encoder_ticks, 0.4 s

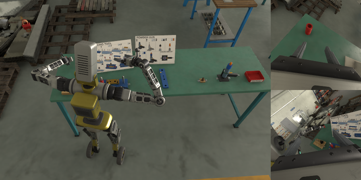R joints 25 79 28 130 -41 59 11, 289 -182 501, 37 91 -20, 83 -42 -36, 110. L joints 56 75 -71 100 35 -51 -100, 536 469 108, 68 29 -68, 51 -85 15, 64. Torso joints 470. Base. Camera -762 -533 1518, 60 14 -79, 22 -98 -1
2336,2951,2369,3526,1584,2718,2169,110,2681,2904,1242,3182,2442,1473,909,64,470,0,0,2048

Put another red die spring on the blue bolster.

2336,2951,2368,3526,1584,2718,2168,110,2651,2860,1235,3058,2267,1537,936,64,470,0,0,2048
